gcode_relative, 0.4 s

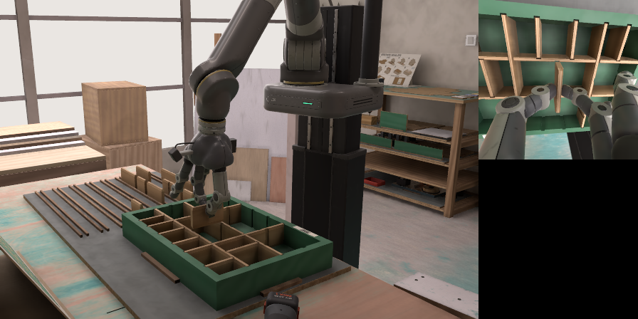R 602 131 123, -2 -11 -99, -20 -97 11, 2, tips 0 -13 175, 30 103 174, 0 12 177, -30 94 176. Base. Camera 1335 906 502, -71 -66 -25, -68 73 0

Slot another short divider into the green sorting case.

G91 G1 X-0.3 Y0.7 Z-8.9 A0.0 B0.0 C0.0 S0.0
